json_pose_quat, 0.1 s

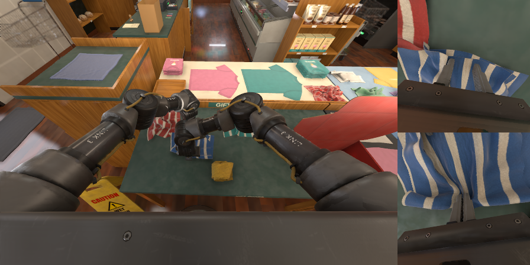R 462 47 817, 31 -1 -95, -4 -100 0, 2. L 601 50 815, 3 0 -100, -5 -100 0, 39. Base. Head 0 54. Camera 122 0 1502, 58 0 -81, 0 -100 0
{"right": {"position": [0.462, 0.047, 0.817], "rotation": [0.003, 0.987, -0.020, 0.158], "gripper": 0.002}, "left": {"position": [0.601, 0.050, 0.815], "rotation": [0.001, 1.000, -0.027, 0.015], "gripper": 0.039}, "base": [0.000, 0.000, 0.000], "head": [-0.001, 0.950]}

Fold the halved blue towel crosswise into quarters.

{"right": {"position": [0.462, 0.047, 0.815], "rotation": [0.004, 0.987, -0.020, 0.156], "gripper": 0.004}, "left": {"position": [0.601, 0.051, 0.813], "rotation": [0.001, 1.000, -0.026, 0.015], "gripper": 0.040}, "head": [-0.002, 0.949]}
